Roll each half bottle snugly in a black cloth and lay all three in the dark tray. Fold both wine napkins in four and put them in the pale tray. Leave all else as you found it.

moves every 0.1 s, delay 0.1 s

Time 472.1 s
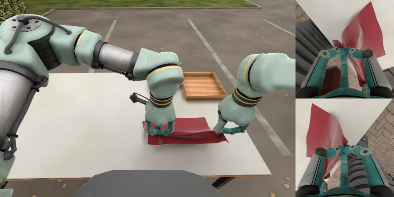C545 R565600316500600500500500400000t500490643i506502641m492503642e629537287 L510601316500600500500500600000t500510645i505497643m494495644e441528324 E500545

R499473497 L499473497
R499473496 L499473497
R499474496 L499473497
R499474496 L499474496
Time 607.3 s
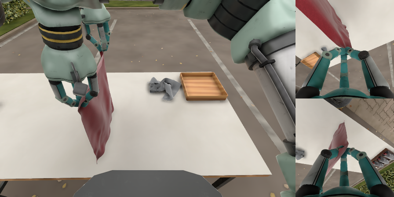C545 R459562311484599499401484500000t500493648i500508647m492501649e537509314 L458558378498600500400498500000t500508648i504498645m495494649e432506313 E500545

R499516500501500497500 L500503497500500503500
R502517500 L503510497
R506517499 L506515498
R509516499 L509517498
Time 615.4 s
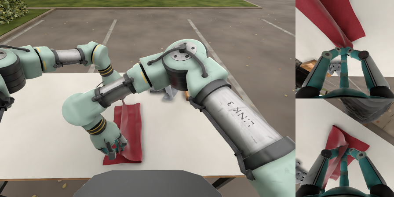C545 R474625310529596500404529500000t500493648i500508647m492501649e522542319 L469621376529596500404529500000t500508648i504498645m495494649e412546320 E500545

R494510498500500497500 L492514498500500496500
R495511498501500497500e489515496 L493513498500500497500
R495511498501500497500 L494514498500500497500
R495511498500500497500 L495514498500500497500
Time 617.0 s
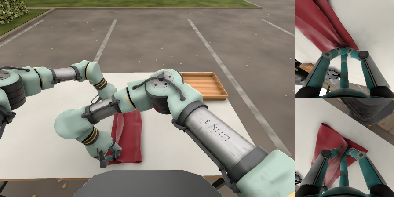C545 R470637310537593500407537500000t500493648i500508647m492501649e514558316 L463637375538593500407538500000t500508648i504498645m495494649e407558317 E500545

hold
hold
R502499499 L502498499
L503498499
hold
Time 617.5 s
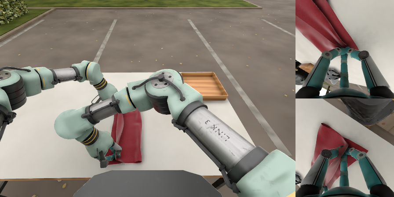C545 R470637310537593500407537500000t500493648i500508647m492501649e514558316 L464637375538593500407538500000t500508648i504498645m495494649e408558317 E500545

R502498499
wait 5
R501499499
hold
hold
hold
hold
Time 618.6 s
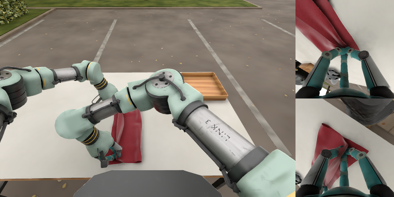C545 R470637310537593500407537500000t500493648i500508647m492501649e514558316 L464637375538593500407538500000t500508648i504498645m495494649e408558318 E500545

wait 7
R502499499 L503498498
R504499499500500502500 L504498498500500502500
R506499500500500503500 L506498498500500504500
R508498500500500505500 L507498498500500505500
R508498500500499505500 L508498498500500505500
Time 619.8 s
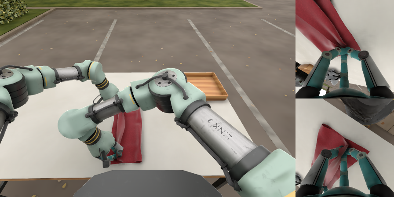C545 R471637310534594501406534500000t500493648i500508647m492501649e517558318 L465637375534594500406534500000t500508648i504498645m495494649e410557319 E500545

R507498499499499505500 L507498498500500505500
R505499499499500505500 L506498498500500506500
R504499500500500505500t500514493i487486490 L503498498500499506500t500483490m520514485
R503499500500500505500t500507495i494490493m513496491 L502498498500499506500t500490493i491505493m512510489
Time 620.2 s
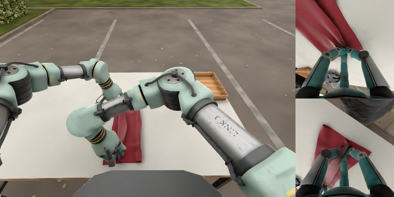C545 R473637310528596500404528500000t500493648i500508647m492501649e523559320 L467637375528596500404528500000t500508648i504498645m495494649e413555320 E500545

R502499499500500506500t500494498i508498498m499504496 L502499498500500505500t500504497i505497499m497501495
R501499500500500506500t500485499i519504500m490510498 L501499497500500505500t500515500i515491501m487495498
R501500499500500506500t500484500i520505501m488510499 L501499498500500505500t500514499i517490502m486494499
R500499500500500505500i515505501m489508500 L501498498500500506500t500511500
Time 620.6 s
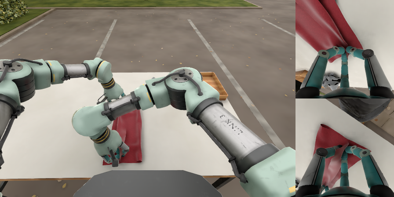C545 R473637310521598500402521500019t500481647i514509647m485508646e527560321 L467637375522598500402522499019t500520647i514492645m486492646e415553321 E500545

R500499499500500505500t500496500i506502500m495503500 L500499498500500506500t500503500i506496501m494497501
R499498499500500505500 L499499498500500505500i501499501m498499501
R498499499500500505500 L498499498500500505500
R496499499500500504500 L496498499500500505500
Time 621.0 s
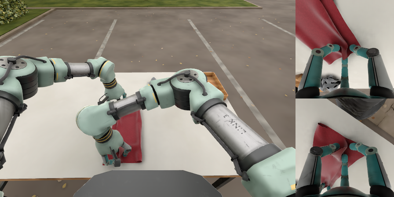C545 R472637310515599500401515500030t500477647i520511647m480511646e530562322 L466637374515599500401515499030t500523647i520488647m480489647e418552322 E500545

R495499499500500504500 L495498499500500505500
R494499499500500505500 L494498499500500504500
R494498499500500505500 L494498498500500504500
R494498499500500505500 L493498498500500505500
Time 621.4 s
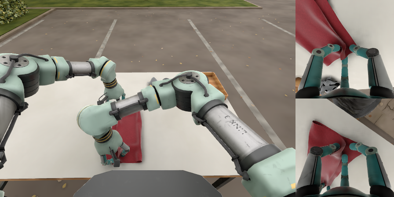C545 R469637310509600500400509500030t500477647i520511647m480511646e531564322 L463637375510600500400510499030t500523647i520488647m480489647e419550322 E500545

R493498499500500504500 L493498498500500505500
R493499498500500504500 L493499499500500504500
R493499499500500504500 L494499499500500503500
R494499499 L494499499500500503500
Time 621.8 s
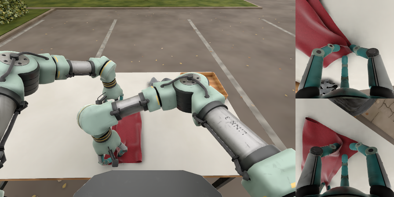C545 R466637310504600500400504500030t500477647i520511647m480511646e532565322 L460637375505600500400505499030t500523647i520488647m480489647e419549322 E500545

R494499499 L494498498
R494498499501500501500 L493498498
R494498499 L493498498500500501500
R494498499500500501500 L493498499
